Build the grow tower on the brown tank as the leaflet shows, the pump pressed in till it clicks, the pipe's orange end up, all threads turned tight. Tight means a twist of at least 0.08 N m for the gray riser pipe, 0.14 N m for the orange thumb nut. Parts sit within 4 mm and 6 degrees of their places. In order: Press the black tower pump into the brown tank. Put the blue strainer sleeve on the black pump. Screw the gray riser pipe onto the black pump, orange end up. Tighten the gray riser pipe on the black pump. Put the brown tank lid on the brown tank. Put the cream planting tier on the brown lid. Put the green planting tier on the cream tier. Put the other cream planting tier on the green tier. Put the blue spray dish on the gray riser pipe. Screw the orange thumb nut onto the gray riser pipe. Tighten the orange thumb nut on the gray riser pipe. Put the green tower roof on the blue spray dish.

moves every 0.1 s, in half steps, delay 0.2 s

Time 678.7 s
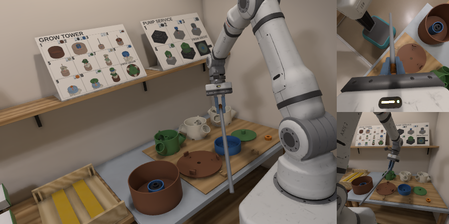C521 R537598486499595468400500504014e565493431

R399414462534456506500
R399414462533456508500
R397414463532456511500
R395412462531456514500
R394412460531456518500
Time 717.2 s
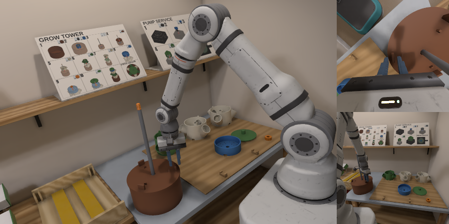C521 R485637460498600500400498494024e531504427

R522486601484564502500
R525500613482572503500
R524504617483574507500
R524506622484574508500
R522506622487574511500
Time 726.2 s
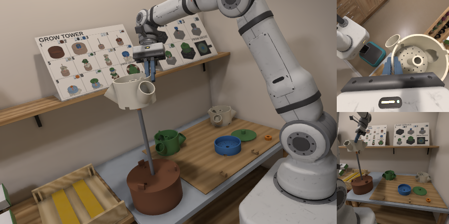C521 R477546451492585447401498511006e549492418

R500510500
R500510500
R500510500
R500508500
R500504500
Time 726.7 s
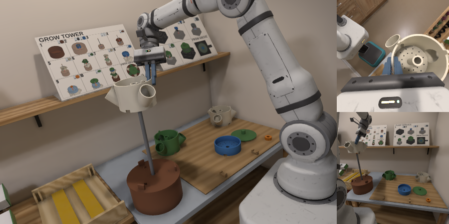C521 R477550451492585447401498511006e549492418

hold
hold
hold
R500506500
R502518499
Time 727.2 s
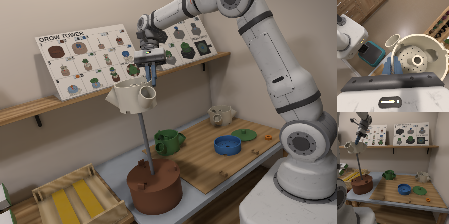C521 R477550451493585447401498511006e549492418

R502544499
R500568500
R500586500
R500592500
R500592500
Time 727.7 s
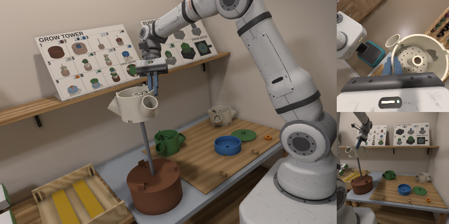C521 R477564451492585447401498511006e547493420

R500592500
R500592500
R502592499
R500592500
R501592502
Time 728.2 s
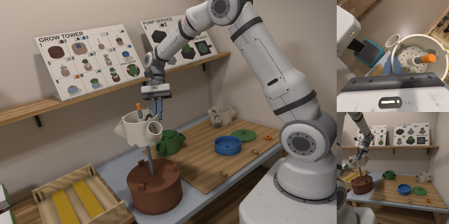C521 R477588451492585447401498511006e542497425

R501592502
R500592500
R500590500
R500588500
R500572500
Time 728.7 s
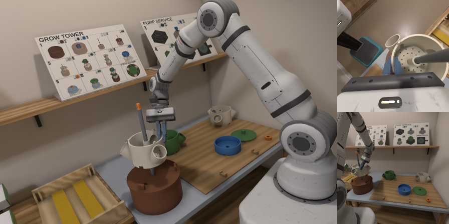C521 R477612451493585447401498511006e534505432

R502556499
R502536499
R500524500
R500512500
R500506500
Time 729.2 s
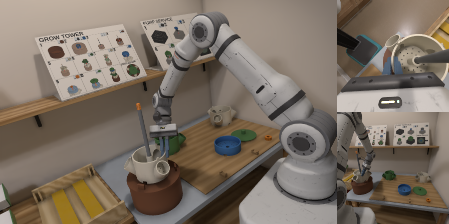C521 R477626451492585447401498511006e529511437

hold
hold
R500498500
hold
hold
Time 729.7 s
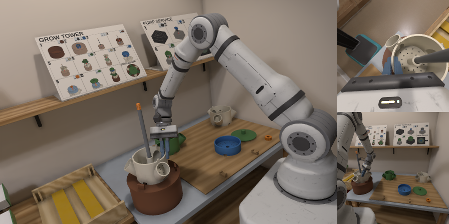C521 R477627451492585447401498511006e529512437

hold
R500500500500500500526
hold
hold
hold
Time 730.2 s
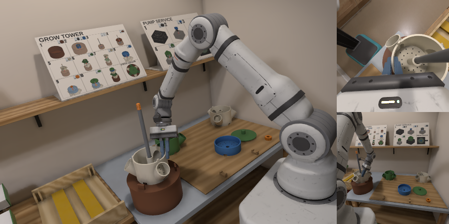C521 R477627451493585447401498511014e529512437

hold
hold
hold
hold
R500496500
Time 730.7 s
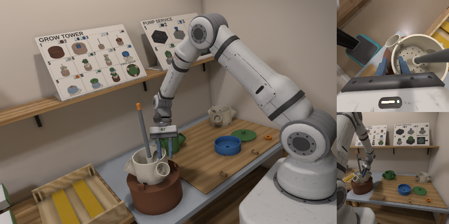C521 R477627451492585447401498511032e529512437

R500490500
R502472506500502500500
R506454515500508500503
R515446539500520500500
R524450568500534500500
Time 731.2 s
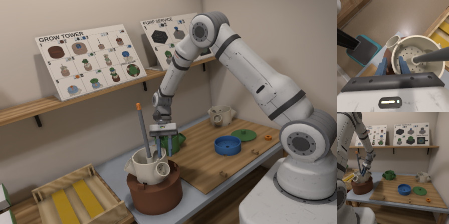C521 R477622452491585448401498513032e531509436

R534466598500548500500
R538484620500558500500
R536498632500566500500
R530506638499568498500
R512516641500568500500
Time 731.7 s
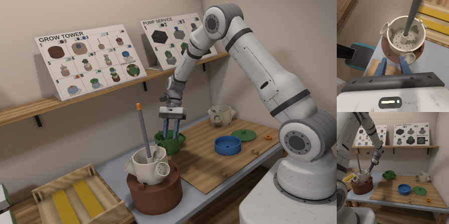C521 R485614478470585456416498554035e543507443

R497526641500566500500
R483534644502568499500
R477536644502568499500
R475538645502568499500
R475538645500568500500
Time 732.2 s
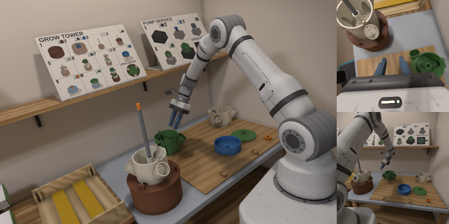C521 R484620514451585480461499592035e547518458

R475540645500568500500
R476540642503568501500
R477544633503564501500
R481550617502556499500
R486556585502542499500
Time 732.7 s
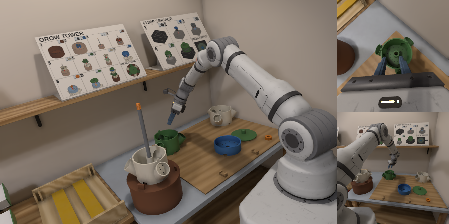C521 R479630551447584510518500598035e544538470

R489556554502526499500
R493544526503512501500
R495532510
R498516501
hold
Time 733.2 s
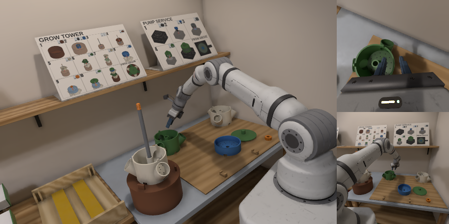C521 R477642564451584521539500592035e541553475

R499502498500502500500
hold
hold
hold
R500502500
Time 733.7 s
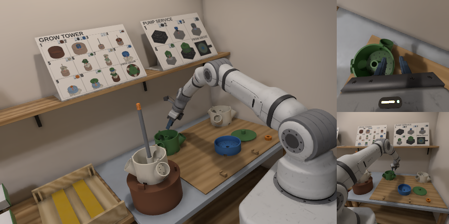C521 R477643564451584522540500592035e541553476

R500508500
R498520501
R498532501
R500540500
R500538500
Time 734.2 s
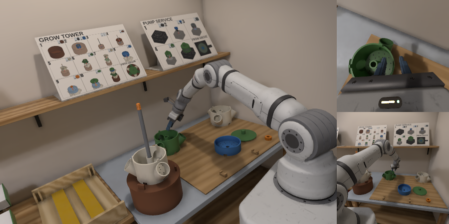C521 R477647564451584522540500592035e540556476

R500526500
R500514500
hold
hold
R500498500500500500464
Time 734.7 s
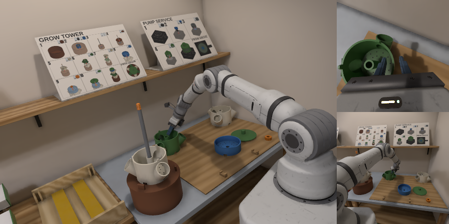C521 R477653564451584522540500592035e540560477

hold
hold
hold
hold
hold
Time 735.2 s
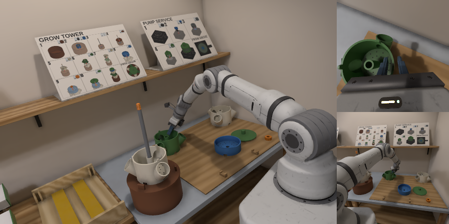C521 R477653564451584522540500592017e540560477

hold
hold
hold
hold
R500496500
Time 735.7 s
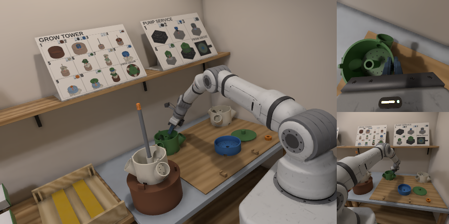C521 R477653564451584522540500592006e540560477

R500488500
R499464498
R502440495
R509414486
R519404471
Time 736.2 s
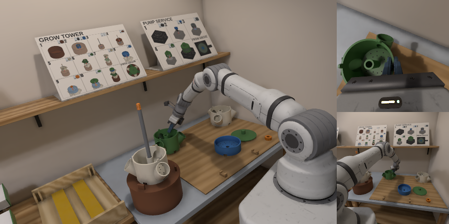C521 R476647564451584522540499592006e540555476

R533406446
R547422422
R558436402
R561442392
R555440393
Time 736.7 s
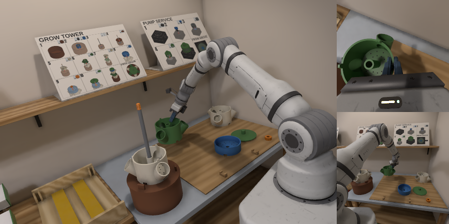C521 R486627549451584522540499592006e547527465

R541430400
R515414417
R490398431
R470386441
R461380444
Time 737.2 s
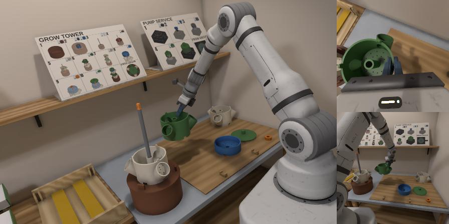C521 R493607526451584522540499592006e554504445

R456376448
R457374450
R457374450
R456374448
R456376448
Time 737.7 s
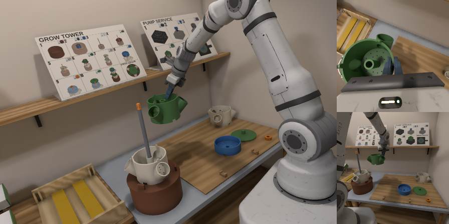C521 R483576512451584522540499592006e557493426

R456378448
R457382446
R460388441
R463410426
R468436412
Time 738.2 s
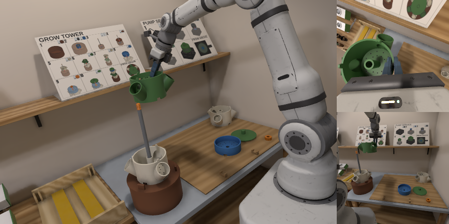C521 R472546498451584522540499592006e559488414

R475470398
R484496397
R489520416
R494532440
R497532469
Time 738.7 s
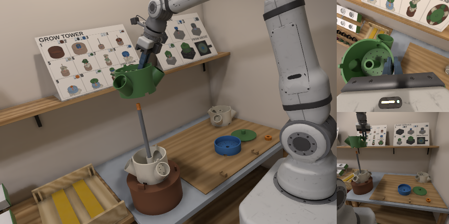C521 R466539474451584522540499592006e565484401

R499522487
R499510498
R500504500
hold
hold
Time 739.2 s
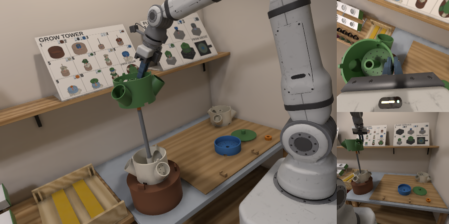C521 R465545470451584522540500592006e566484400

R502498499498500501500
hold
hold
hold
R500502500
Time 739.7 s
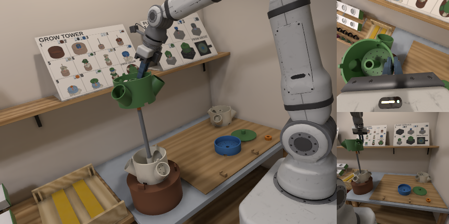C521 R465545470451584521540500592006e566484400

R500506500498498501500
R500508500
R500508500
R500510500
R500510500
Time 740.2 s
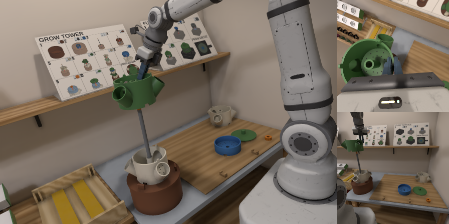C521 R465547470450584520539500592006e566484400

R500510500
R499510498
R501510497
R502508499
hold
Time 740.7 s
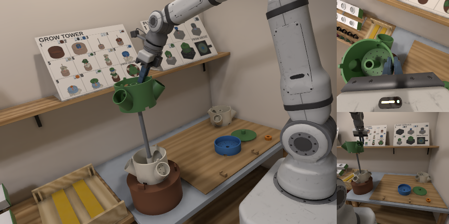C521 R465550470450584520539500592006e565484401

hold
hold
R499504498
R500516500
R500540500
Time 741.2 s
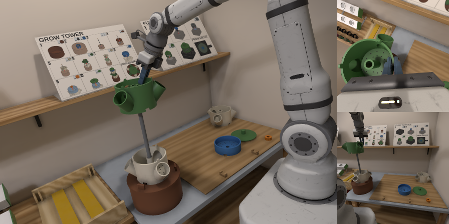C521 R465551470450584520539500592006e565484401

R502564499
R502580499
R501586497
R500588500
R500588500
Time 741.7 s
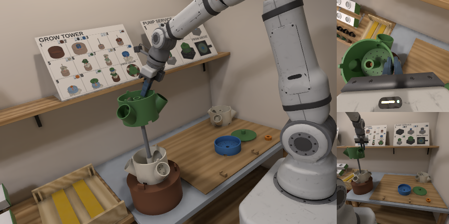C521 R465567471450584521539500592006e562485404

R500588500
R502588499
R502586499
R502580499
R502564499
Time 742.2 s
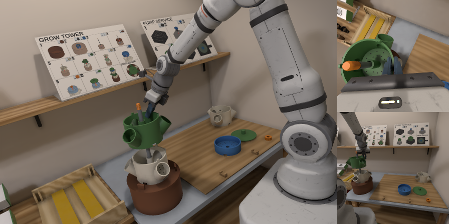C521 R465590471450584521539500592006e553489410

R501546497
R501530497
R501520497
R500512500
R500506500
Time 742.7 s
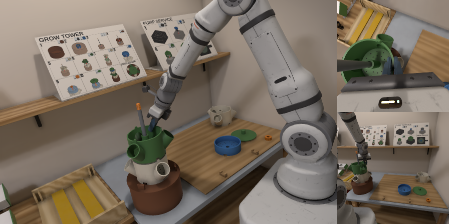C521 R465602471451584521539500592006e548491415

hold
hold
R500498500
hold
hold
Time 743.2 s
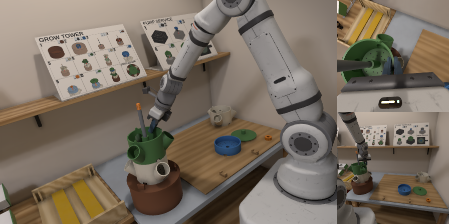C521 R465603471450584521539500592006e548492415

hold
R500500500500500500527
hold
hold
hold
